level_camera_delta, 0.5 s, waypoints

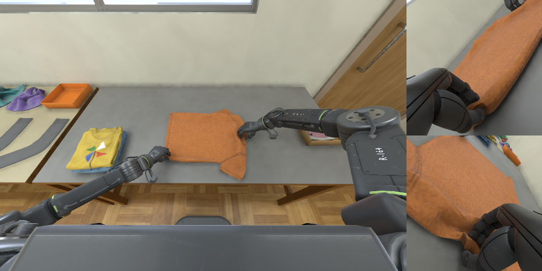R 229 614 425, -5 100 1, -97 -5 24, 19, tips 14 27 102, 18 58 104, 3 60 104, -11 58 102, -23 60 92. L -178 607 301, 16 95 27, -48 31 -82, 0, tips 14 -37 102, 18 -48 106, 3 -47 105, -11 -41 102, -23 -43 92. Base. Head 0 54. Camera 1405, 0 82 58, 100 0 0

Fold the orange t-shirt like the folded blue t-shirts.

R494500501501500502481t500511497i500492499m500492499r500494500l500494500 L500500500t500488495i499511496m500504498r500500500l500500500 B500500500
